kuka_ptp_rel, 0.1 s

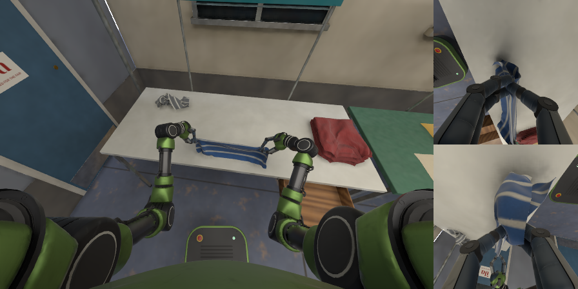R joints 25 6 106 50 -73 164, 563 -264 923, 18 57 -80, -97 -4 -25, 0, tips 0 -6 146, 12 7 147, -12 8 147. L joints 0 12 104 27 -67 165, 621 137 922, 15 -29 -95, 92 -31 24, 0, tips 0 10 143, 12 2 145, -12 1 145. Torso joints 618. Base. Head 0 55. Camera 106 -1 1613, 57 0 -82, 0 -100 0

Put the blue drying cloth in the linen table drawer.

R: PTP_REL {A1 -0.56, A2 1.26, A3 -2.73, A4 -0.78, A5 0.87, A6 -0.42}
L: PTP_REL {A1 -0.15, A2 1.58, A3 -3.33, A4 -0.04, A5 0.37, A6 -0.14}
